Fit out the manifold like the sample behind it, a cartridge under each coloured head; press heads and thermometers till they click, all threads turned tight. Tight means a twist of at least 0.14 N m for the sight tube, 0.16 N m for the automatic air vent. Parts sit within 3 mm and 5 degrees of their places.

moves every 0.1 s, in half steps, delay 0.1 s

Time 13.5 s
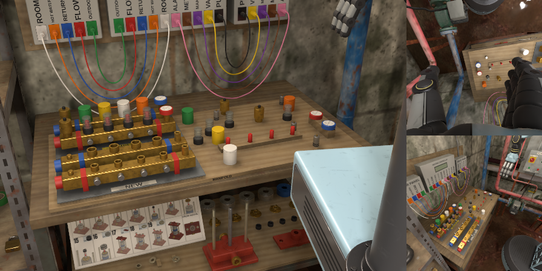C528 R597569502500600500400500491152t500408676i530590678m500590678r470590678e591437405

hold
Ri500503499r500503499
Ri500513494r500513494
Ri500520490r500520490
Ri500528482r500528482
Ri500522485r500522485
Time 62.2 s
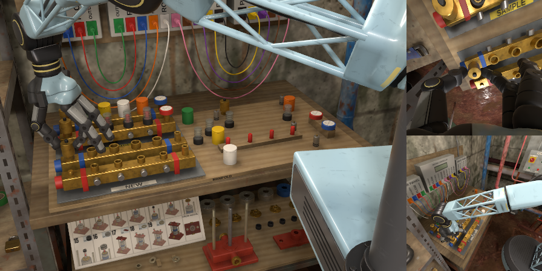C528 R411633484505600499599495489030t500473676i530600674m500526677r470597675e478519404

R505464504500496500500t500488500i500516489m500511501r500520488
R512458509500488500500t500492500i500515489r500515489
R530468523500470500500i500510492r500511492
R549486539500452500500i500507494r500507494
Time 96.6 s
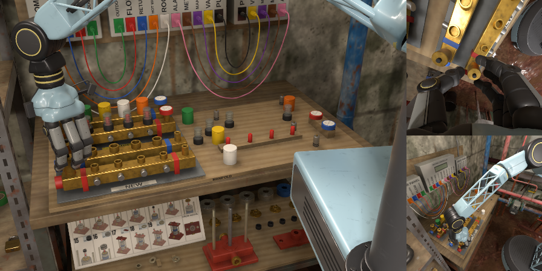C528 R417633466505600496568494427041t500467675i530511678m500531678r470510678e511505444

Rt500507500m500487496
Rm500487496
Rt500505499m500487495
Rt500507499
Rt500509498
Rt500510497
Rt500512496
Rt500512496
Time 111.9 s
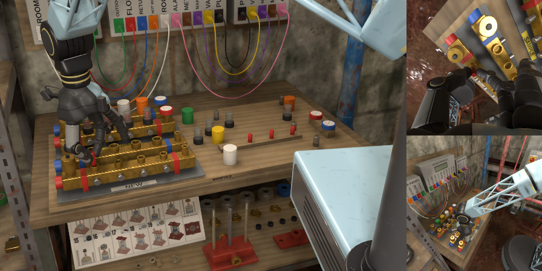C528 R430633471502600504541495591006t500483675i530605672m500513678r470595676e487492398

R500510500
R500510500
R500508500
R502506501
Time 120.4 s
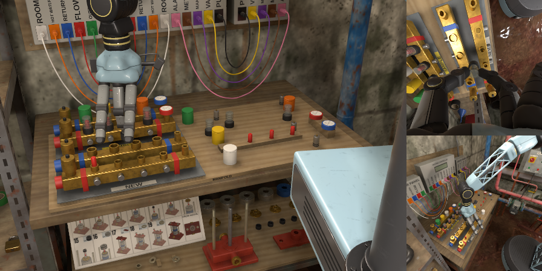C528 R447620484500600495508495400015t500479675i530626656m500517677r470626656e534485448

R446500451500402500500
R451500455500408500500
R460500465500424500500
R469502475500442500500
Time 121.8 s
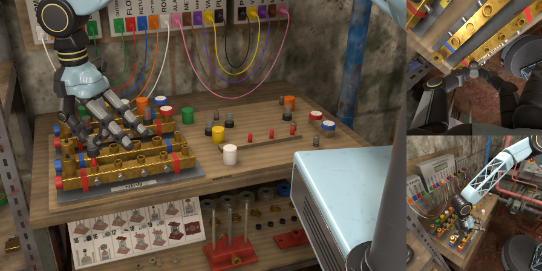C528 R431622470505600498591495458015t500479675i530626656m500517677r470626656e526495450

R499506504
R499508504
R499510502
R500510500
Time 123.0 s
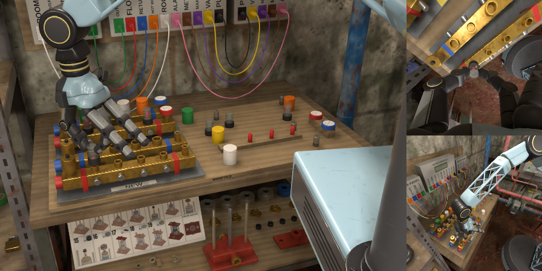C528 R431628471505600498591495458015t500479675i530626656m500517677r470626656e524499451

R500510500
R502510501
R502510501
R502510501
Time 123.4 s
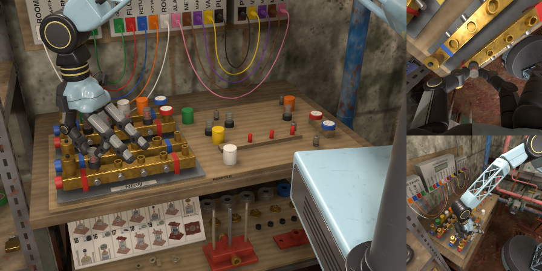C528 R430630470505600498591495458015t500479675i530626656m500517677r470626656e524500451

R500510500
hold
R500500500
R502500501
hold
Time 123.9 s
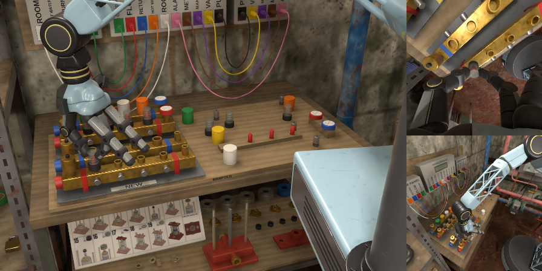C528 R430632470505600498591495458015t500479675i530626656m500518677r470626656e523501451

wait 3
R502500501500522500500
R502502501500548500500
R502502501500572500500
R504502500498588499500
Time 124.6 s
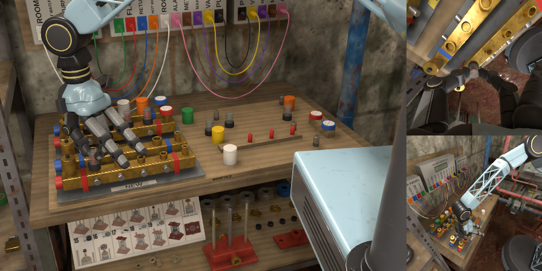C528 R430632470504600497582495443015t500479675i530626655m500518677r470626656e523500450

R504502500498594499500
R503502499500594500500
R503502497500594500500
R503502497500596500500
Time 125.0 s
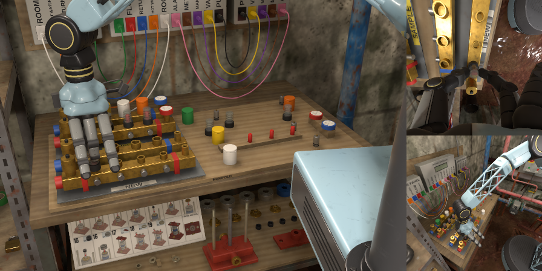C528 R431632470501600495528495404015t500479675i530626655m500518677r470626656e520496446

R503502497500596500500
R503502497500594500500
R503502497498594499500
R501502496498596499500
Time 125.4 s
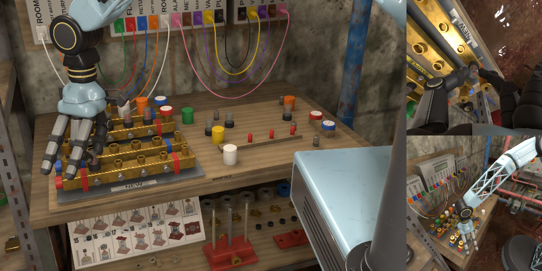C528 R431632470498600495458495410015t500479675i530626655m500518677r470626656e517491439

R501502496500596500500
R501502496500594500500
R501502496500594500500e468484451
R500502496500594500500
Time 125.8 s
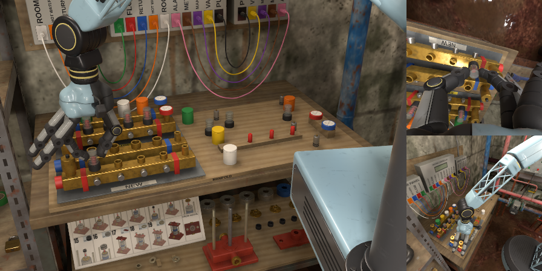C528 R431632470495600497408495460015t500479675i530626655m500518677r470626656e512487431

R500502496500594500500
R499502497500594500500
R499502497500596500500
R499502497500596500500
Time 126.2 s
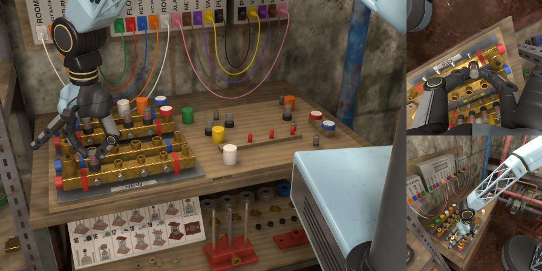C528 R430632470495600501405495530015t500479675i530626655m500518677r470626656e505485421

R498502499500594500500
R498502499500594500500
R498502499502594501500
R498502499503594499500e459516445
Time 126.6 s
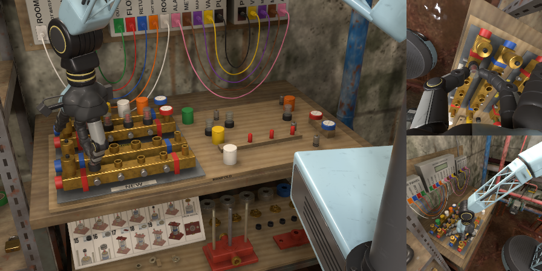C528 R430632470497600503449495586015t500479675i530626655m500518677r470626656e498486411

R500502500501594498500
R500502500500594500500
R499502502500594500500
R499502502500594500500
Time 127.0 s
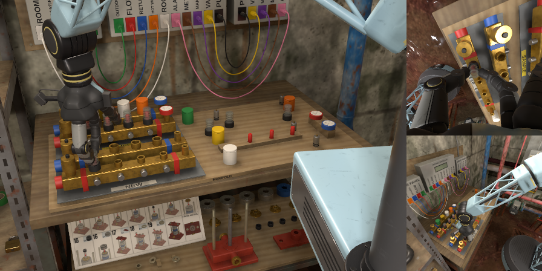C528 R430632470501600505518495598015t500479675i530626655m500518677r470626656e490489401

R499502502501594498500e467530459
R502502501501594498500
R502502501500594500500
R502502501500594500500
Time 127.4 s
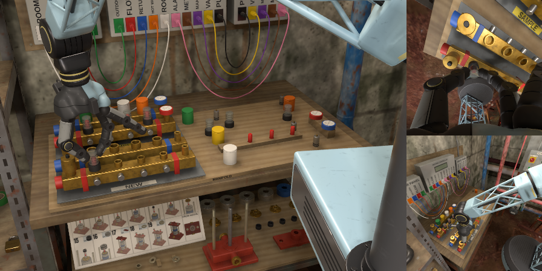C528 R430632471504600503579495562015t500479675i530626655m500518677r470626656e484495393

R502502501501594498500
R502502501501594498500
R504502501500594500500e480528479
R504502501500592500500
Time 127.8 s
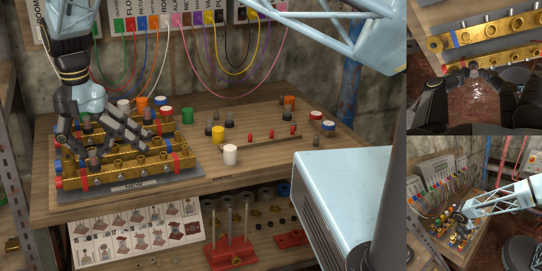C528 R430633471505600499600495494015t500479675i530626655m500518677r470626656e479501389

R504502500500584500500e476538469
R504502500500568500500
R503502499501546498500
hold
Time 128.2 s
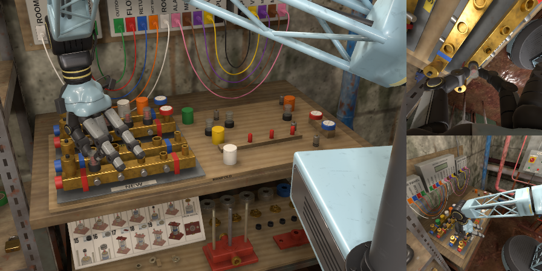C528 R431633471504600497577495437015t500479675i530626655m500518677r470626656e475507383

R503502499498504499500
hold
hold
R503500499t500511496i500501499m500483493e498504495
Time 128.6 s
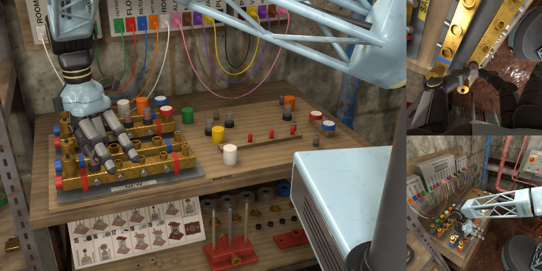C528 R431633471504600496571494430015t500479675i530626655m500518677r470626656e475508383

R503498499t500500499i500501500m500499500
R503496499t500499500m500501500
R502492501500496500500
R500488500500476500500t500501500m500501500
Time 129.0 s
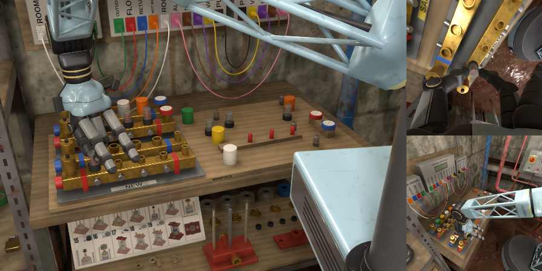C528 R431632471504600496571494430019t500477675i530626655m500519678r470626656e474508382

R500486500500452500500t500500499
R500490500500430500500t500499499m500501499e523462524
R500496500500414500500m500501499
R500498500499406502500
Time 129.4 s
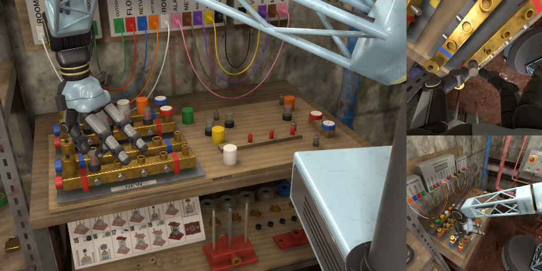C528 R431630471505600497590494457021t500476675i530627655m500520678r470626656e477504385

R499498497500406500500
R499498497502406501500
R501500498500406500500t500500501i500499501m500502501
R501498498500408500500t500499501r500499501
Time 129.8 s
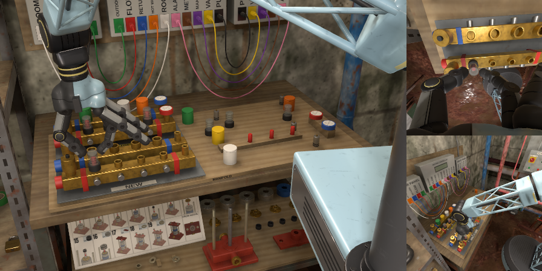C528 R431630471505600501596495527023t500475674i530627655m500521677r470626656e482497390

R501500498500408500500m500502501
R501498498500406500500t500499501i500499501
R502498501500406500500i500499501m500501500e526476527
R502498501499408502500m500501500
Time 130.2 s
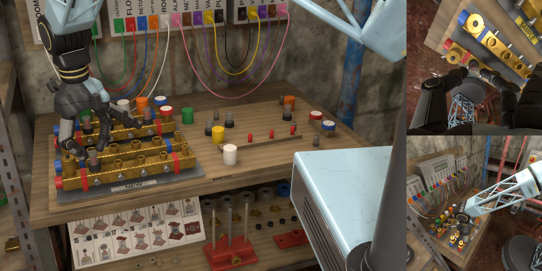C528 R430630470503600504554495584025t500474675i530626656m500523678r470625657e487491396

R501500496499408502500m500501500
R503498499500406500500
R503498499500406500500
R502500501500406500500
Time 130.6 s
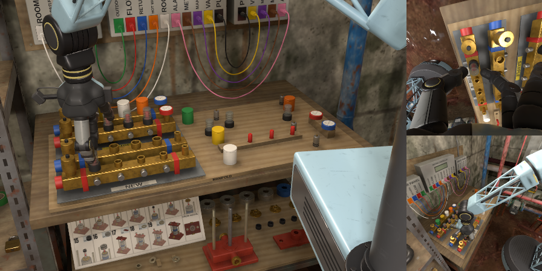C528 R430630470499600505486495599027t500474676i530625657m500524678r470625657e494486403

R502500501500408500500
R503500499498408499500
R503500499498406499500e532496545
R501498503500406500500
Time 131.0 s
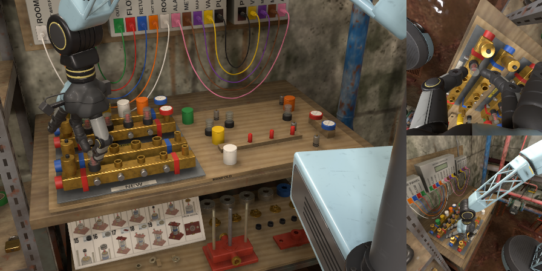C528 R431630470496600503424495565027t500474676i530625657m500524678r470625657e501484414

R502498501499408502500
R502500501497408501500
R504500501500406500500
R502500501500406500500
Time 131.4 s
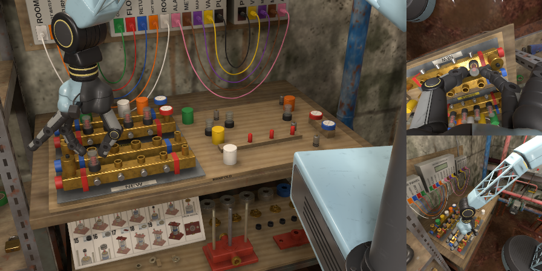C528 R431630470494600499400494499027t500474676i530625657m500524678r470625657e508484424

R502500501500406500500
R501500503500408500500
R499500502498408499500
R499500502498406499500
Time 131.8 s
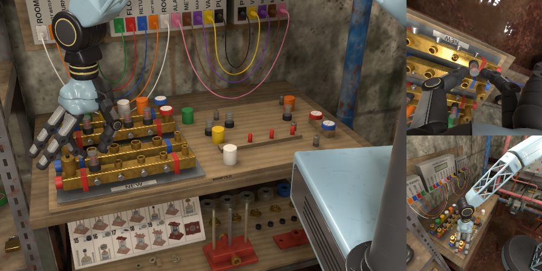C528 R431630470496600496426495433027t500474676i530625657m500524678r470625657e515487434

R501500503500406500500
R502500501500408500500e515518527
R500500500500408500500
R497500501500406500500
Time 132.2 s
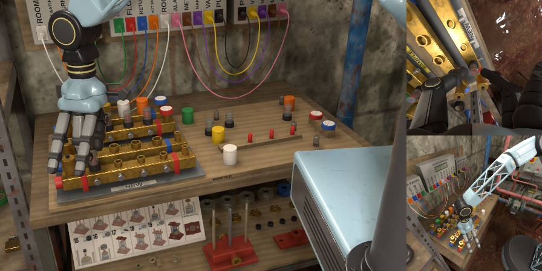C528 R431630470500600494488494401027t500474676i530625657m500524678r470625657e519492442

R500502500500406500500
R500502500500406500500
R500506500500408500500
R498510499500416500500
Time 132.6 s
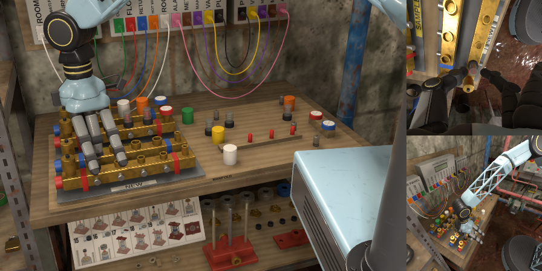C528 R431630470503600496557495418027t500474676i530625657m500524678r470625657e522497448

R498510499500432500500
R498506499500456500500
R500502500500480500500
hold
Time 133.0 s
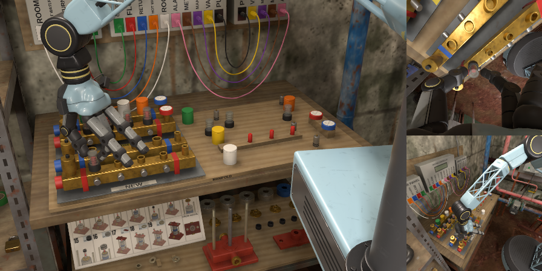C528 R430632470505600497590495457027t500474676i530625657m500524678r470625657e523501451

hold
hold
Rt500505500i500502498m500487496r500502498
hold
Rt500505500m500487495
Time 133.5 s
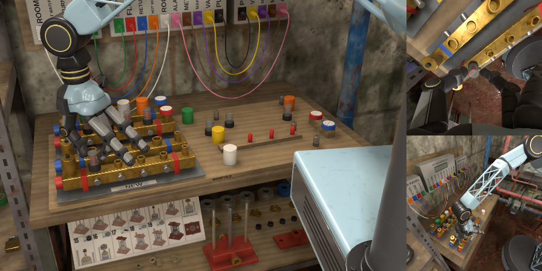C528 R431632470505600498591495459024t500474676i530625656m500522677r470625657e523501451

Rt500504500i500502498m500487495
Rt500507499
Rt500509498
Rt500511498
Rt500512497
Rt500513496
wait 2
R503500499500524500500
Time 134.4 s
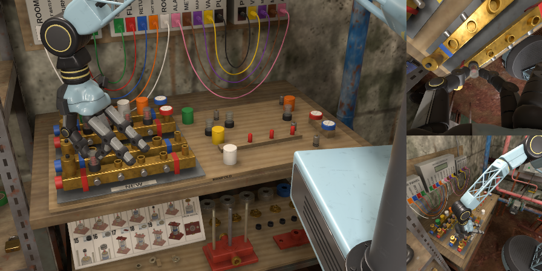C528 R430632470505600498591495459016t500479677i530626656m500519677r470627655e523501451

R503500499500550500500
R503500499500570500500
R503500499500586500500
R503500499500594500500
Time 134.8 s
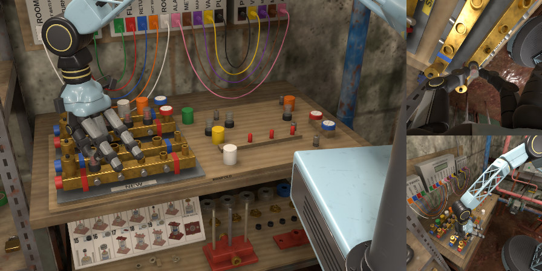C528 R430632470504600496573495432016t500479677i530626656m500519677r470627655e522499449

R503500499500596500500
R501500498498596499500
R503500497497596501500
R501500496499596502500
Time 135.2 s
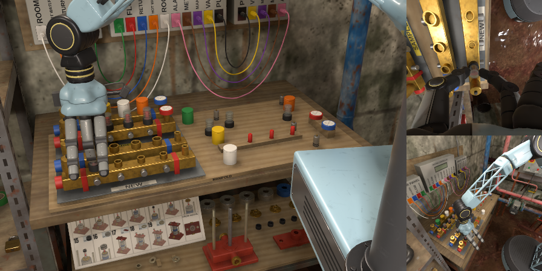C528 R431632470501600494509494401016t500479677i530626656m500519677r470627655e519495444

R501500496500596500500e478474459
R501500496500596500500
R501498496500596500500
R501500496500596500500
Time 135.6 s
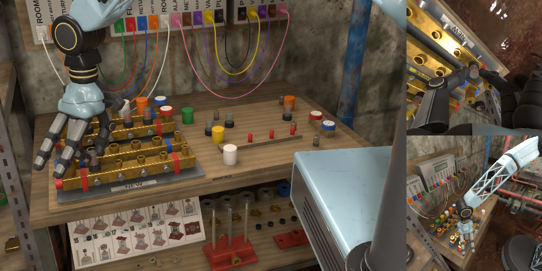C528 R431632470496600495440494421016t500480677i530626656m500519677r470627655e515490437

R499500497500596500500
R499498497500596500500
R499500497500596500500
R499500497500596500500
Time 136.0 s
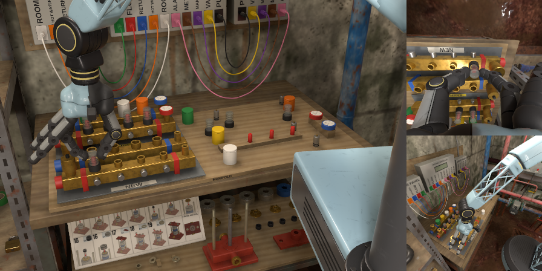C528 R431632470494600499402494482016t500480677i530626656m500519677r470627655e509486427

R499498497500596500500
R499500497500596500500
R498500499500596500500
R498498499500596500500e458506443
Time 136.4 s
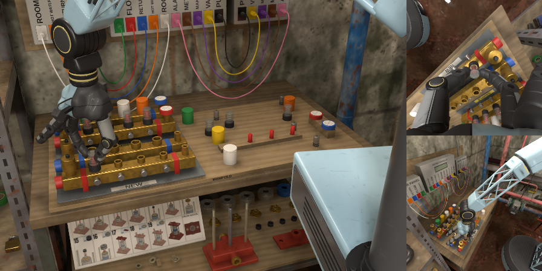C528 R431633470495600502415495553016t500480677i530626656m500519677r470627655e502485417

R498500499500594500500
R498500499501592498500
R500498500501592498500
R500500500500592500500
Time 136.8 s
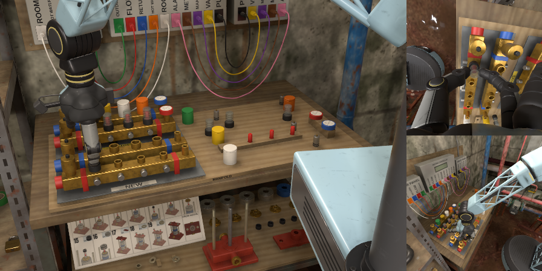C528 R430633470498600504472495596016t500480677i530626656m500520677r470627655e494487406

R500500500502592501500
R502498501501592498500
R501500503501592498500
R501500503500592500500
